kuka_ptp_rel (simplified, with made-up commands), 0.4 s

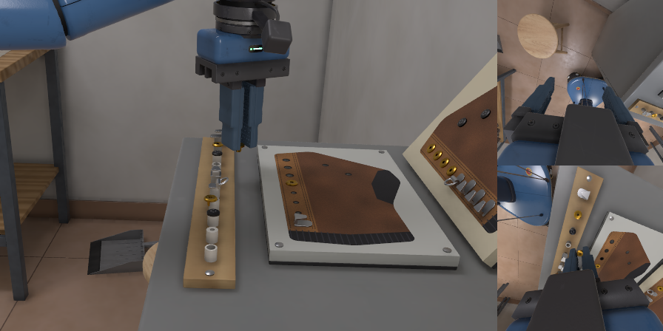R joints -16 15 93 0 -108 -91, 505 -93 41, 0 0 -100, 95 30 0, 12. L joints -1 22 84 0 -106 1, 566 203 50, 0 0 -100, 0 -100 0, 94. Torso joints 842. Base. Camera 350 -703 266, 25 89 -38, 97 -24 5

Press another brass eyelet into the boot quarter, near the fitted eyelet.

R: PTP_REL {A1 2.09, A2 7.46, A3 -12.18, A4 0.04, A5 4.65, A6 -2.05}
R: GRIP(0.0)
L: PTP_REL {A1 -0.02, A2 -0.31, A3 0.68, A4 -0.01, A5 -0.26, A6 0.02}
